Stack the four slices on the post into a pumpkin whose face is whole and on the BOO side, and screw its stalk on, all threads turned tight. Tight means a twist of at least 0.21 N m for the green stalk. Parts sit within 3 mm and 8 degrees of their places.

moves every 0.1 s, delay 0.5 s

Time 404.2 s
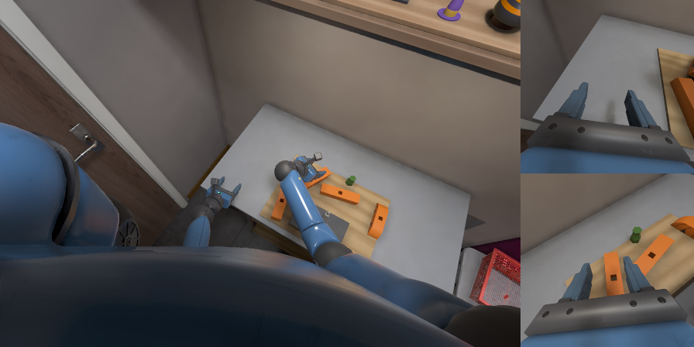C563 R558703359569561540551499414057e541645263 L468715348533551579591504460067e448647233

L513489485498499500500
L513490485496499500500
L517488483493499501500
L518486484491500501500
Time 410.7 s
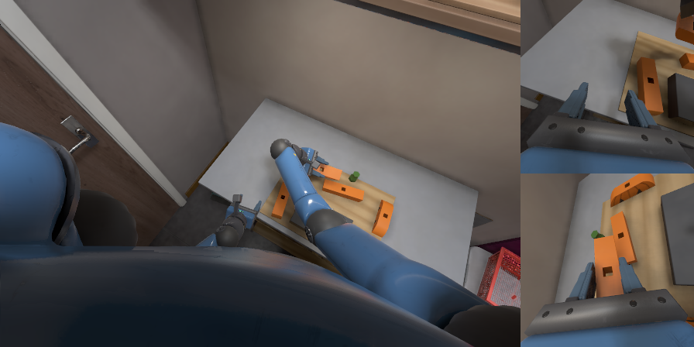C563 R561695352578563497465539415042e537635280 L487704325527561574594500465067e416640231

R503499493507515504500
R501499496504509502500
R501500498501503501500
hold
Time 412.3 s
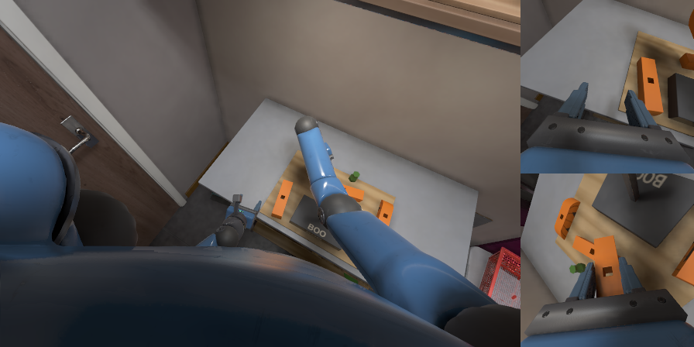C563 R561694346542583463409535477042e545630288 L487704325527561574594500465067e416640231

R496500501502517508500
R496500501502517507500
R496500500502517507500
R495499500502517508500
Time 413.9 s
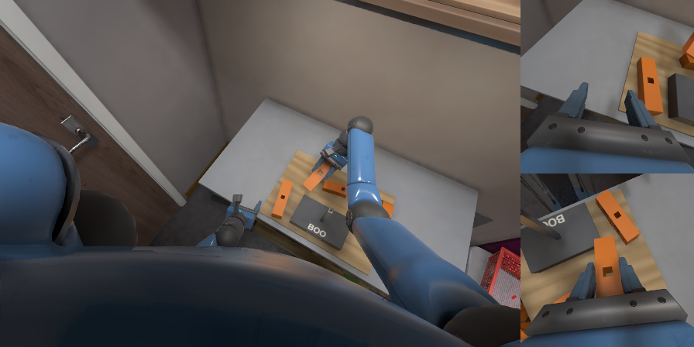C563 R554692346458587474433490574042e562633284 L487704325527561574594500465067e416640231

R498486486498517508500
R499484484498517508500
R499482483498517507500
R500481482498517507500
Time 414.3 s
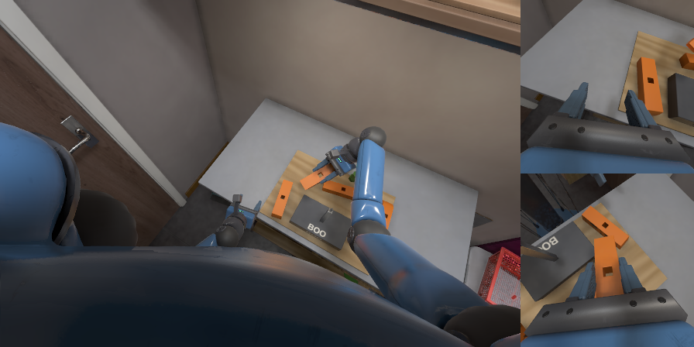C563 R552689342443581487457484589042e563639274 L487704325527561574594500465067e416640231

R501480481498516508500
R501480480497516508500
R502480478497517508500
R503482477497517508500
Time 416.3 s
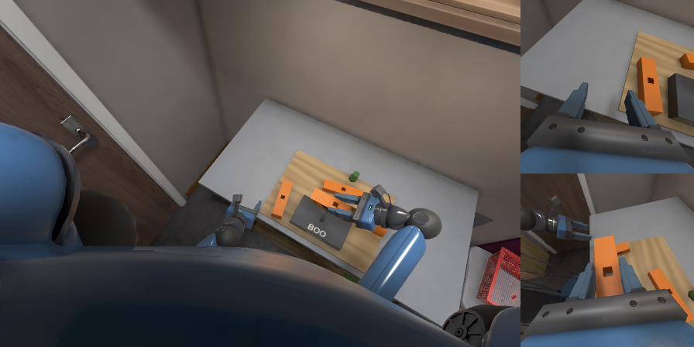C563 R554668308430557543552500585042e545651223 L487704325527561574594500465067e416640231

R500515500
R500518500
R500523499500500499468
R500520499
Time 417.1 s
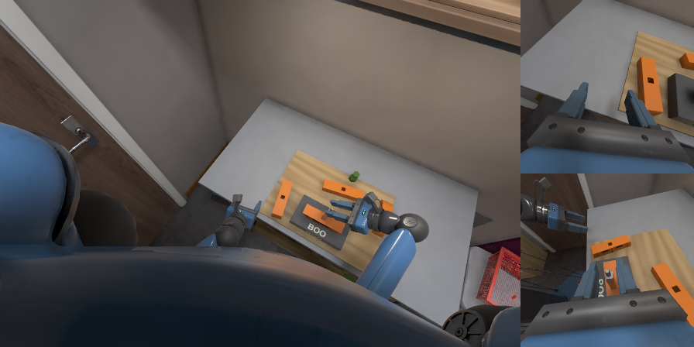C563 R555681308430557543552500585032e544650223 L487704325527561574594500465067e416640231

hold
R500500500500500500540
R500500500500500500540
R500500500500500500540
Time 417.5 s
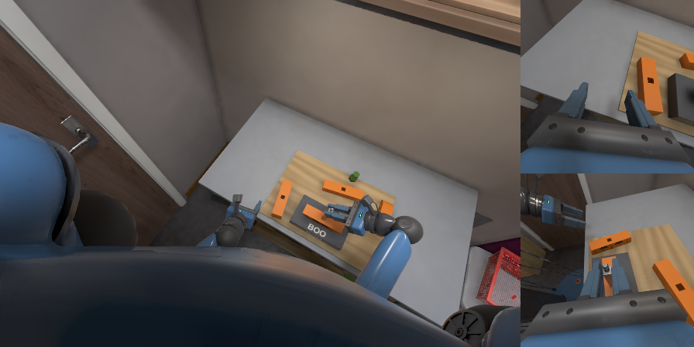C563 R555685308430557543552500585015e544650222 L487704325527561574594500465067e416640231

R500500500500500500540
R500500500500500500536
hold
hold
hold
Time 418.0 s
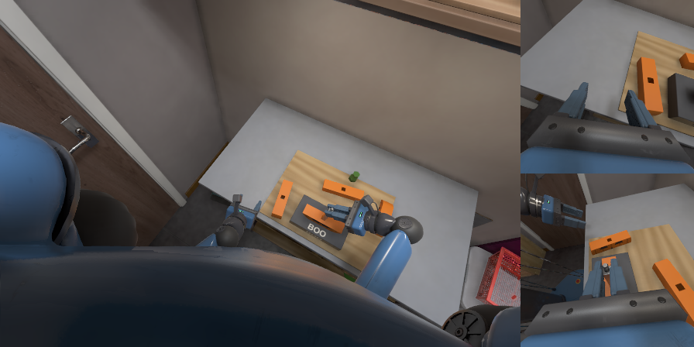C563 R555685308430557543552500585022e544650222 L487704325527561574594500465067e416640231

R502498499
R510492494
R517486489
R518485488
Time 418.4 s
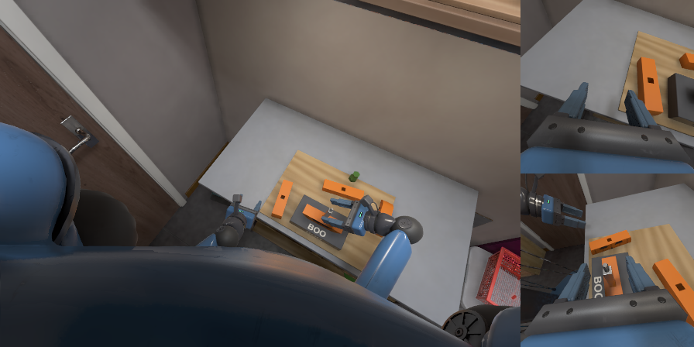C563 R555685308430557543552500585065e544650222 L487704325527561574594500465067e416640231

R516487490
R509492495
hold
R500500500
hold
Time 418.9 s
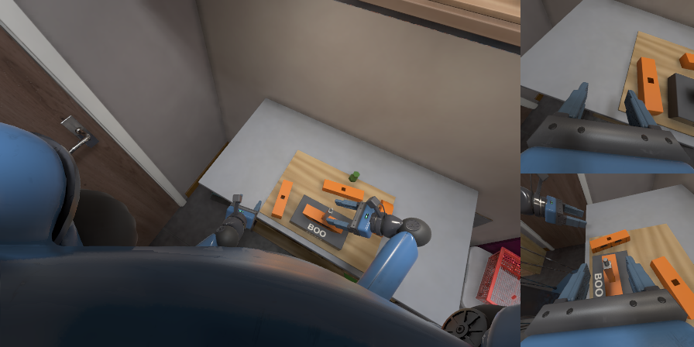C563 R559681306430557543552500585065e544650223 L487704325527561574594500465067e416640231

R501502501500499499503
R504509506502494496500
R508516510504488493500
R511519511504486491500
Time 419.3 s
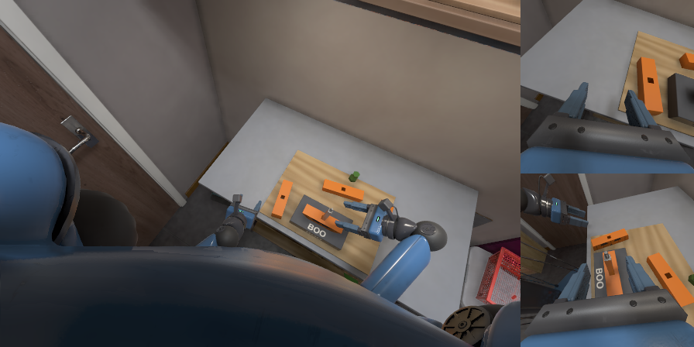C563 R563678303430557543552500585065e545651225 L487704325527561574594500465067e416640231

R513519512504485490503
R513518512504485490500
R513517511504485490500
R513516510504485490500
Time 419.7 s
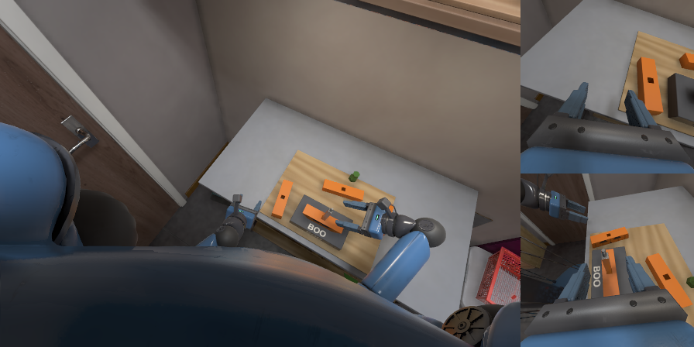C563 R564681305430559539546496589065e547651227 L488704325527561574594500465067e416640232

R513515511504484490500
R513514511503484491500
R513514510502484492500
R511514509502484492500
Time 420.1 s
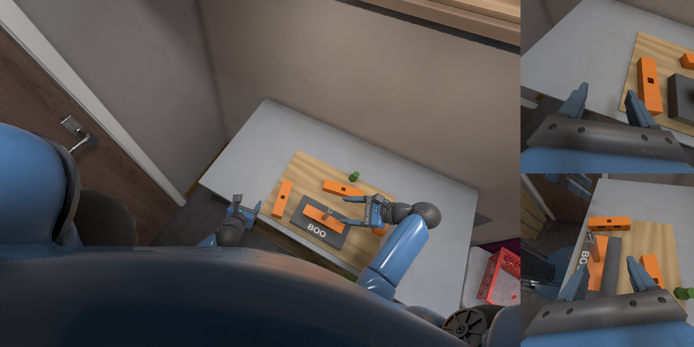C563 R570689310431567527523485596068e555651234 L487704325527561574594500465067e416640231

R509513508501483492500
R508512507500483493500
R507511507500483493500
R505510506500483494500
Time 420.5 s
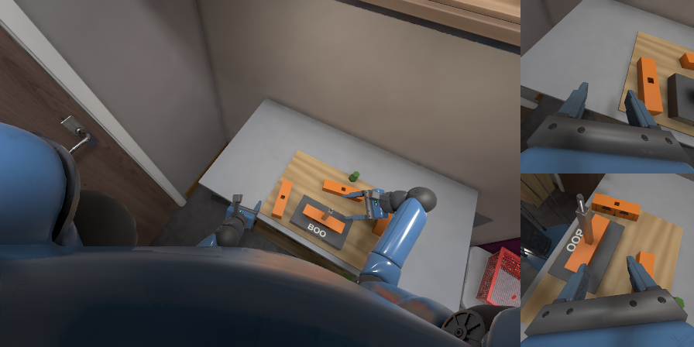C563 R576696315436576514496478598068e562650243 L487704325527561574594500465067e416640231

R504509505499483494500
R504509505498482494500
R503508504498482495500
R502506503497483496500
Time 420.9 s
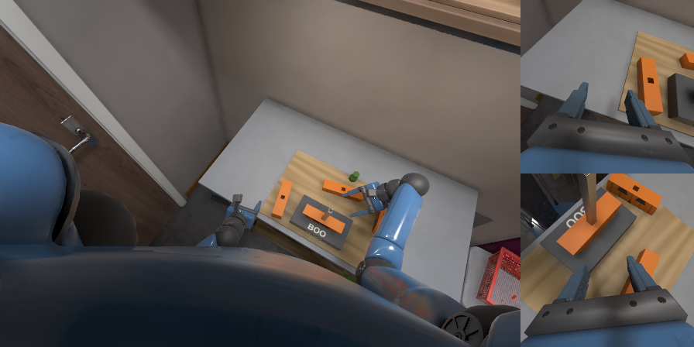C563 R580702318443582499468479592068e567647253 L487704325527561574594500465067e416640231

R501506502497483495500
R501505502497482495500
R501503502497482496500
R501502502496482496500
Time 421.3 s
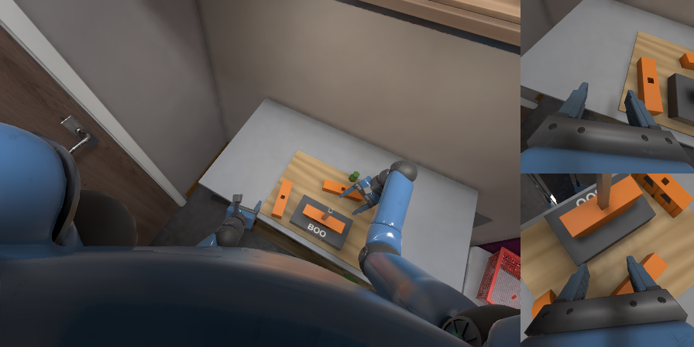C563 R582706321453587483442485580068e569644261 L487704325527561574594500465067e416640231

R501501501496482496500
R501500501496483497500
R501499501496483497500
R501499501496482496500
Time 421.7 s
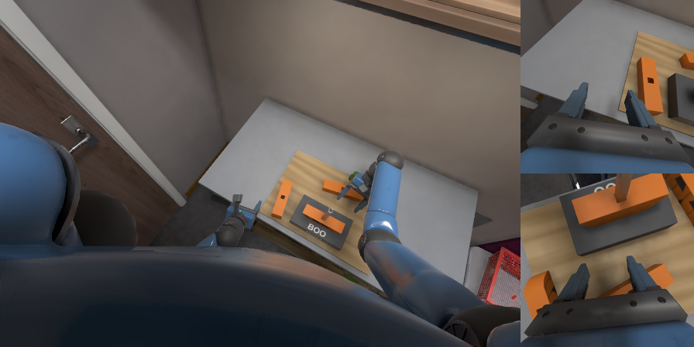C563 R582709322466588467422493562068e570641269 L487704325527561574594500465067e416640231

R501498502496482496500
R501497502495483497500
R501496503495483497500
R501497504496482497500
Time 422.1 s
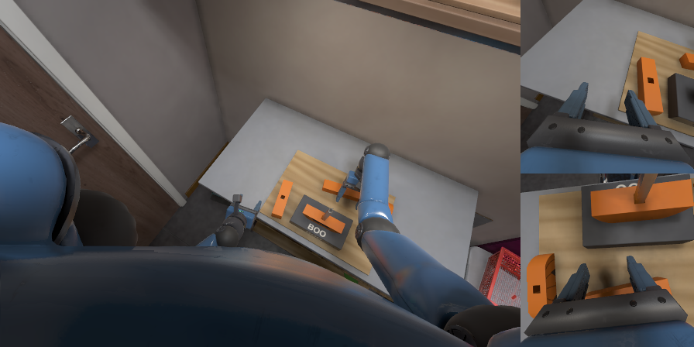C563 R583709322481587454408500538068e568638276 L487704325527561574594500465067e416640231

R501497504496482498500
R501496504495483498500
R501496504495482497500
R501497505496482498500
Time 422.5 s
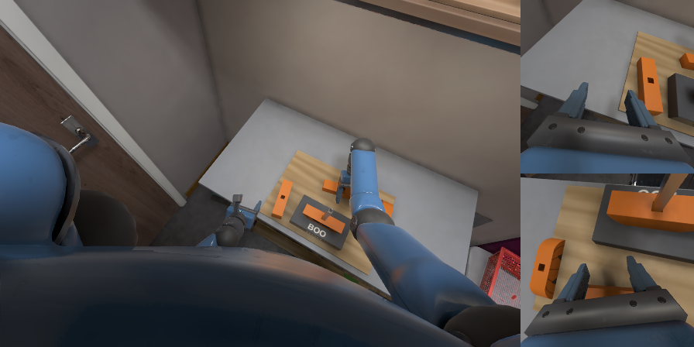C563 R583708323500584446401507512068e565635281 L487704325527561574594500465067e416640231

R500497506496482499500
R500497506496482498500
R500497506496482498500
R500498507496482499500
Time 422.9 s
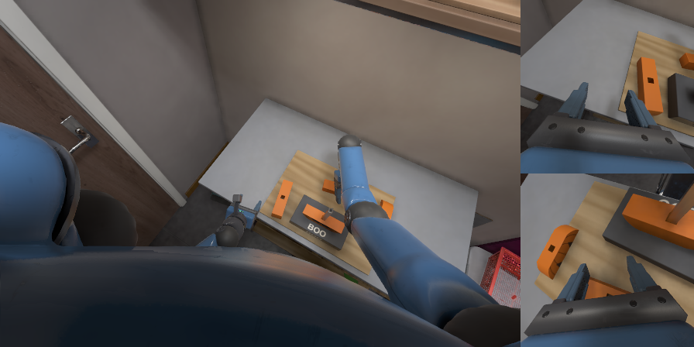C563 R584707325518579442402510483068e561633285 L487704325527561574594500465067e416640231

R500499508496482499500
R500499508495482499500
R500499509496483499500
R500499510496483500500
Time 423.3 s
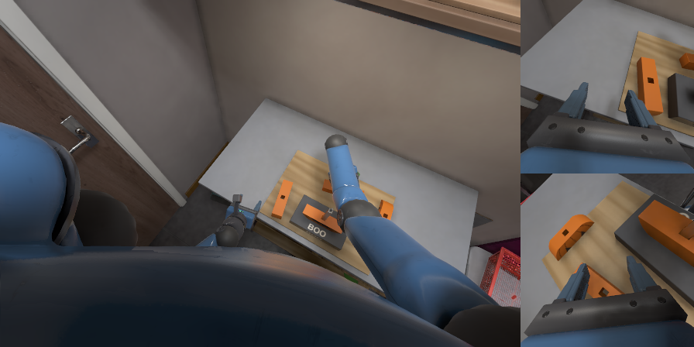C563 R584706328537575445411511456068e557633286 L487704325527561574594500465067e416640231

R500500511496482500500
R500500511496482499500
R500500511496482499500
R500499513496482499500
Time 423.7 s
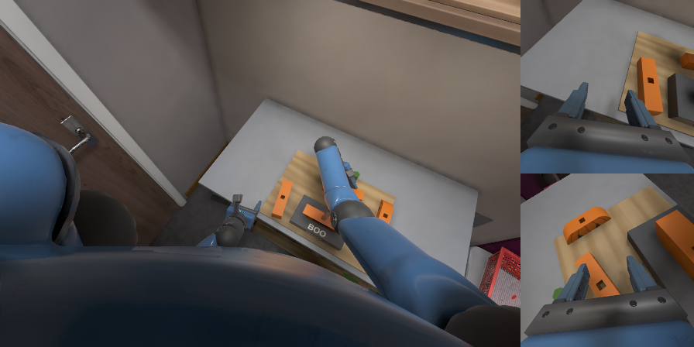C563 R584705331552571452427508432068e553633285 L487704325527561574594500465067e416640231

R500499512496484499500
R500500507498490499500
hold
hold
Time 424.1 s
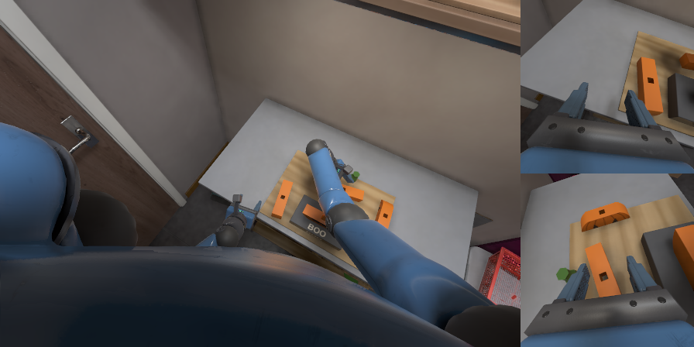C563 R584705336564568464448503414068e550634284 L487704325527561574594500465067e416640231

R501501500
R503506498
R505512498
R505518498
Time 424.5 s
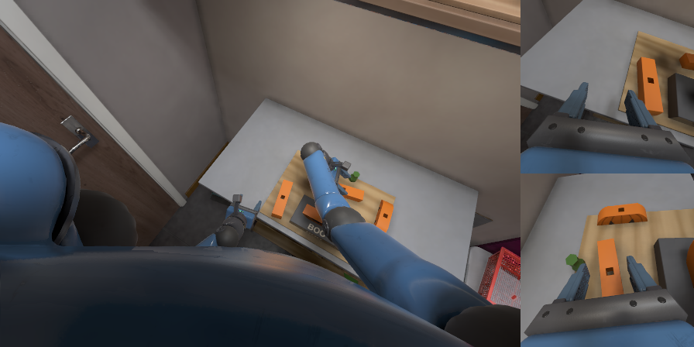C563 R584705340571565474466500406068e548635282 L487704325527561574594500465067e416640231

R504520499500500500460
R502516500500500501460
R500511500500500501460
R500505500500500500460
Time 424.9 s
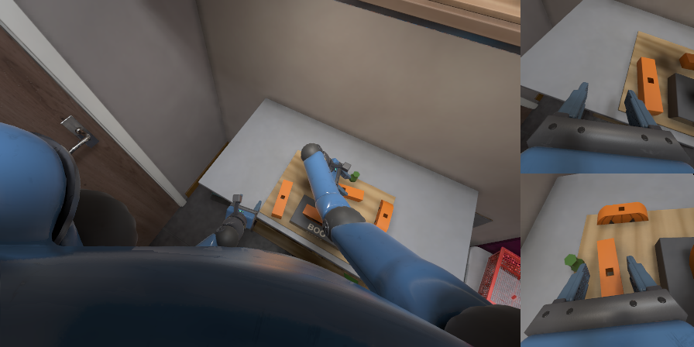C563 R585707340571565474466500406068e548635282 L487704325527561574594500465067e416640231

R500501500500500500474
hold
R500500499500500500490
R500500499500500500490
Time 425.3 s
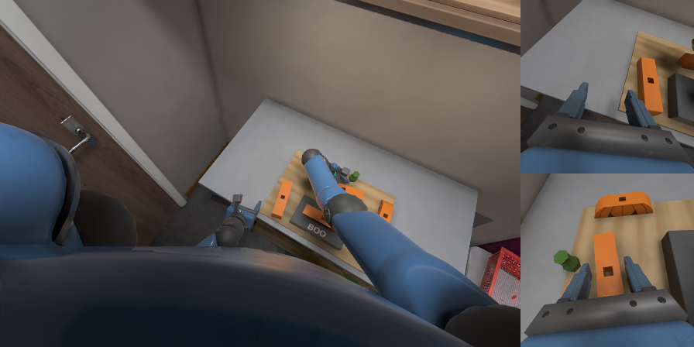C563 R586715339571566474466500406052e548630289 L487704325527561574594500465067e416640231

R500499500500500500490
R500490500
R500480500500501500500
R499480498501507501500
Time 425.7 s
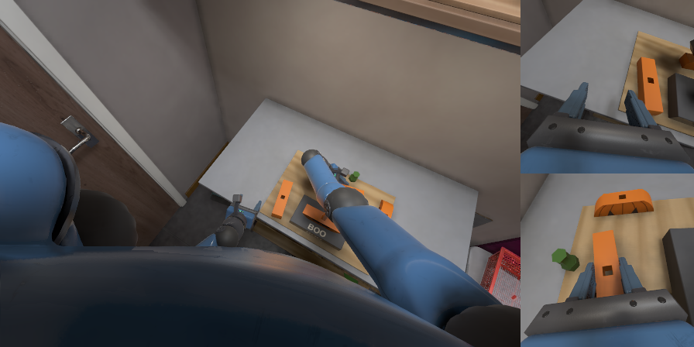C563 R586716339571565474466500406042e548628292 L487704325527561574594500465067e416640231

R498484497502513501500
R497488497503517502500
R495490497503518502500
R495491497503518502500
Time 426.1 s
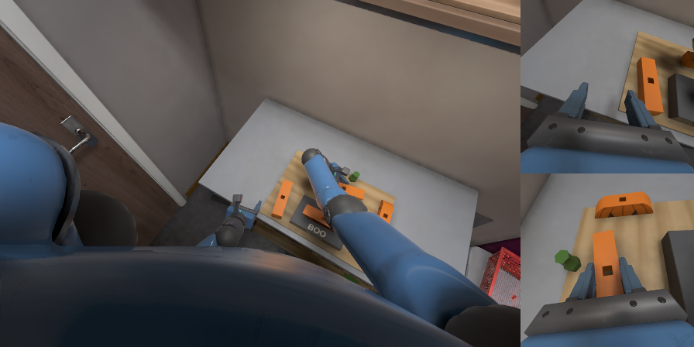C563 R586713339571566474466500406042e548631288 L487705325527561574594500465067e416640231

R495491497503519503500
R495492497503519503500
R495492497503518502500
R496494498502511501500
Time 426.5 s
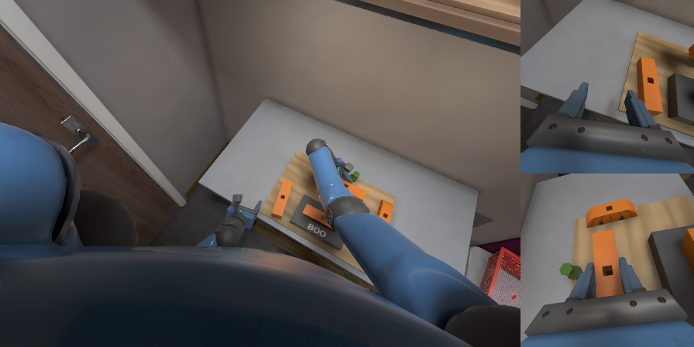C563 R585706338562569463447502415042e550631288 L487704325527561574594500465067e416640231

R498498500501504501500
R500500500500501500500
hold
hold
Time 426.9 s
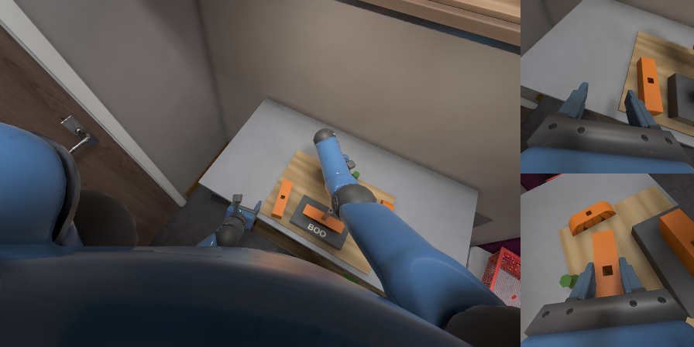C563 R583703337547573450425504434042e553626293 L487704325527561574594500465067e416640231

R497497499501507501500
R493495498502516503500
R492494498502519503500
R493494498502518503500
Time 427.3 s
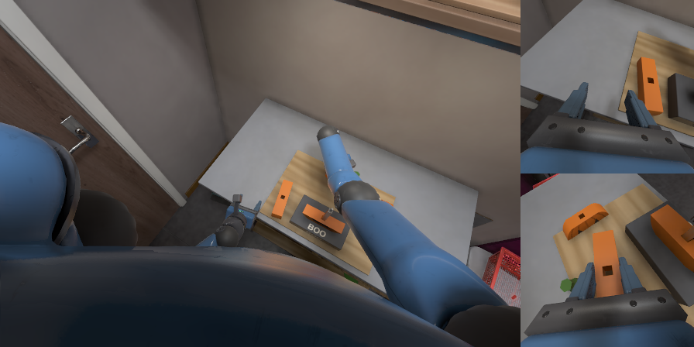C563 R582702337543574448421504439042e554625295 L487704325527561574594500465067e416640231

R493494500502518503500
R492494500502518503500
R492494502502518503500
R493496502502518504500
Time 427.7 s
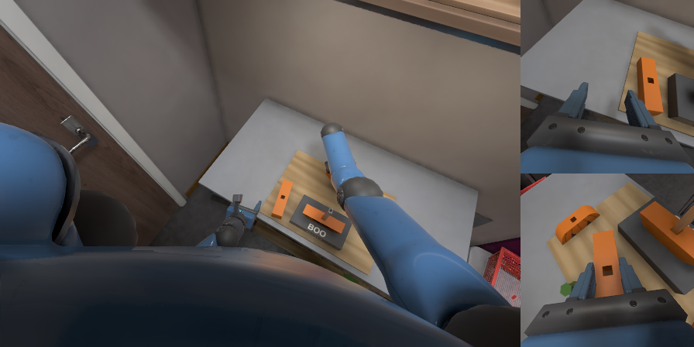C563 R580701336533576444412503453042e556623297 L487704325527561574594500465067e416640231

R493496502502518504500
R492496503502518503500
R492497503502518503500
R492498504502518503500
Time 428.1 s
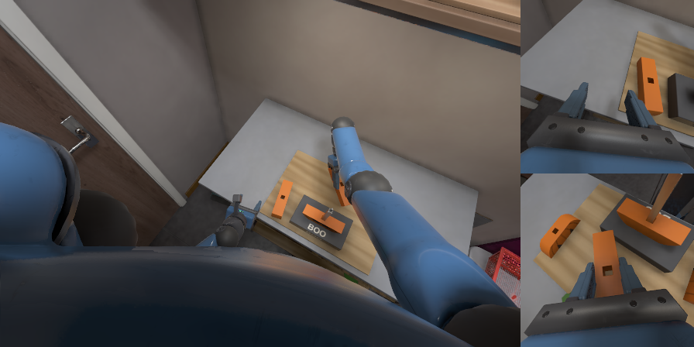C563 R577698336513579440402500479042e560620299 L487704325527561574594500465067e416640231

R492499504501518503500
R492499504501518503500
R492499504502518503500
R492500503502518503500
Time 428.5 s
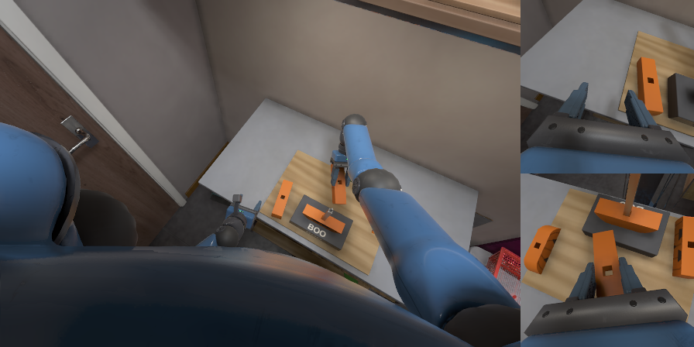C563 R573697338492581441400495507042e564619299 L487704325527561574594500465067e416640231

R492500502501517503500
R492499503501517504500
R492499503501518504500
R493499501501518503500
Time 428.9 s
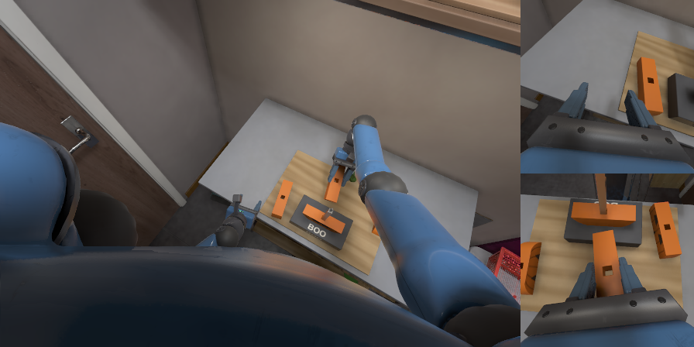C563 R570696339472581448407490534042e568619298 L487704325527561574594500465067e416640231

R493497500501518503500
R493496499500518504500
R493495498500518504500
R493493497499518503500
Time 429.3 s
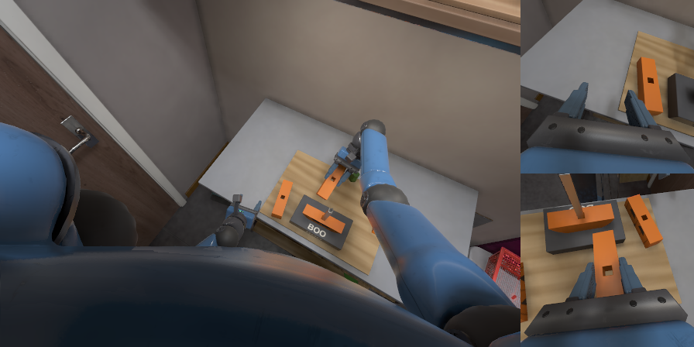C563 R566696341456580460420484558042e570625292 L487704325527561574594500465067e416640231

R493491495499518504500
R494489493499518504500
R494487491498518504500
R494485490498518504500
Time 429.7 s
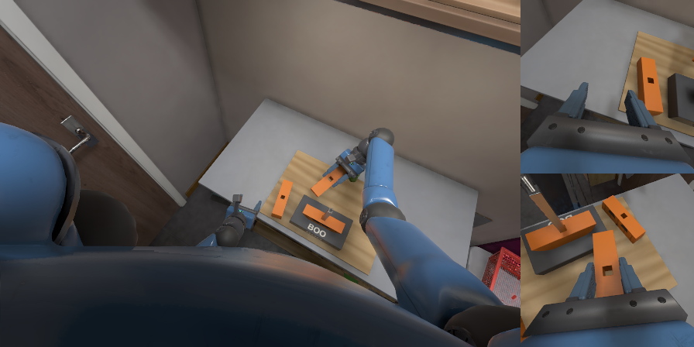C563 R563695341442578475440480578042e570632283 L487704325527561574594500465067e416640231

R495482488498517504500
R496480486498517504500
R496478485497518505500
R496477484497518505500
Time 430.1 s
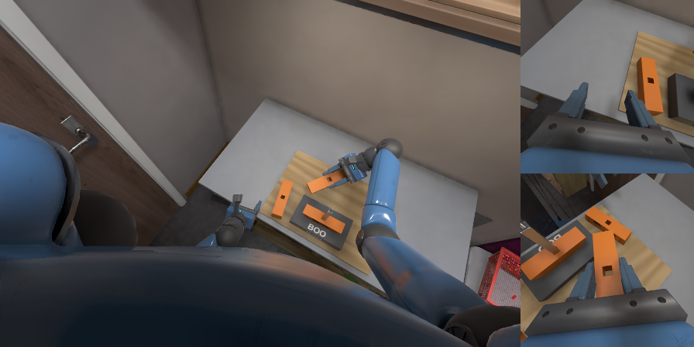C563 R560691339434574492466479592042e568640272 L487704325527561574594500465067e416640231

R497476483496517504500
R498477481496517504500
R498480479496517504500
R498483476495517504500
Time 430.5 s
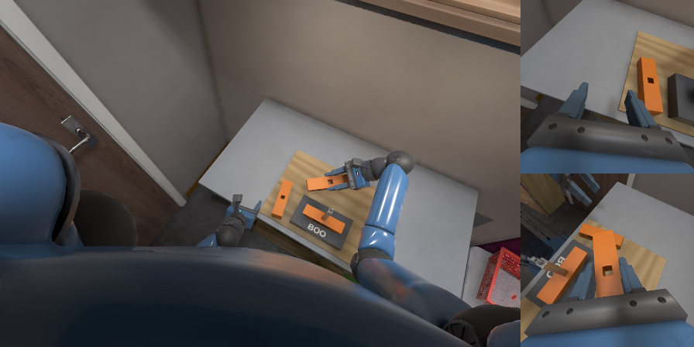C563 R558682333429570509493481598042e565646258 L487704325527561574594500465067e416640231

R497488473495517504500
R496493471495516504500
R496497473495513503500
R496501477495510502500
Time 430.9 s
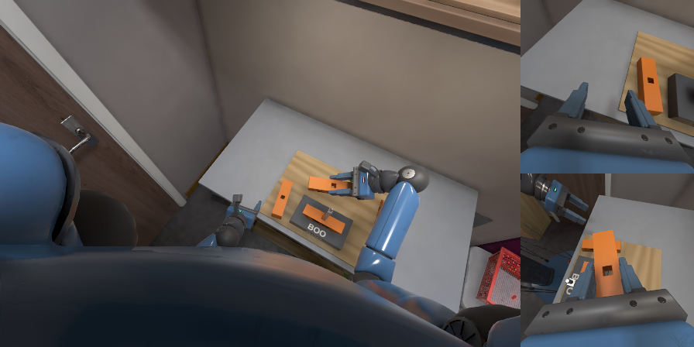C563 R557672325430567525522487597042e559650245 L487704325527561574594500465067e416640231

R498502488497505502500
R499501497
R500500500500500500500
hold
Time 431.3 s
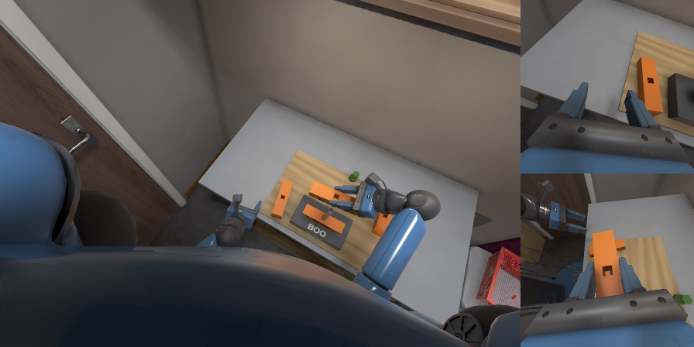C563 R556668313434565537546496589042e551651230 L487704325527561574594500465067e416640231

R500500500
R500505500
R501510500
R501514500
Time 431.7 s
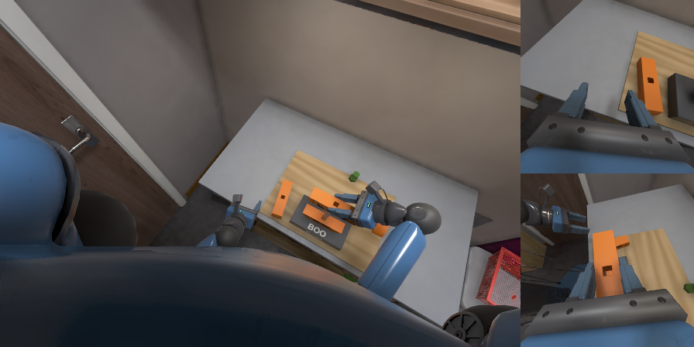C563 R555668308435565539552500585042e546651224 L487704325527561574594500465067e416640231

R500517500
R500517500
R500516499
R500518499
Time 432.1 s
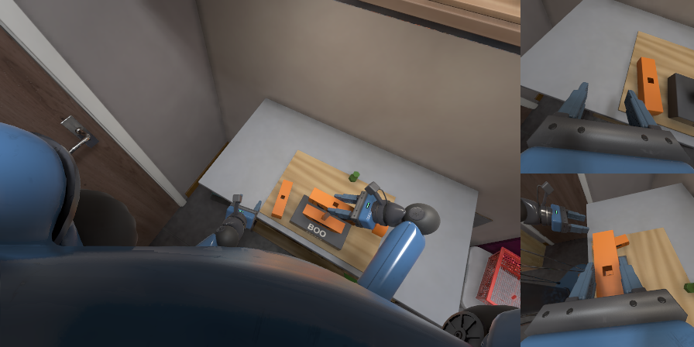C563 R555670308435565539552500585042e546651224 L487704325527561574594500465067e416640231

R500522500
R500526500
R500529500
R500529500
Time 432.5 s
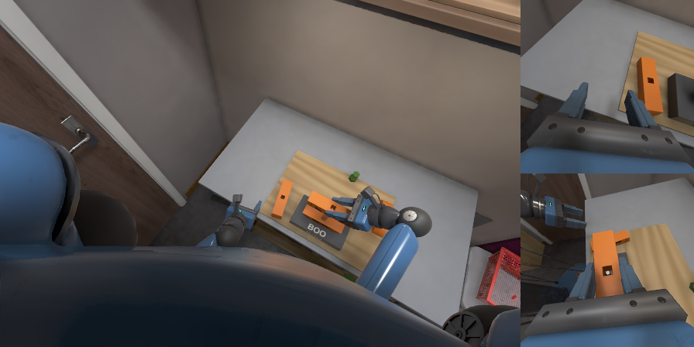C563 R555677308435565539552500585042e545650222 L487704325527561574594500465067e416640231

R500527500
R500520500
R500511500500501499522
R500504500
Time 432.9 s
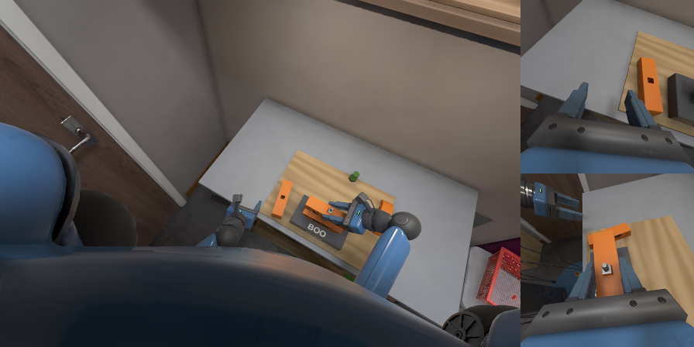C563 R555688308435565539552500585042e544650222 L487704325527561574594500465067e416640231

R500501500500500500500
hold
hold
hold
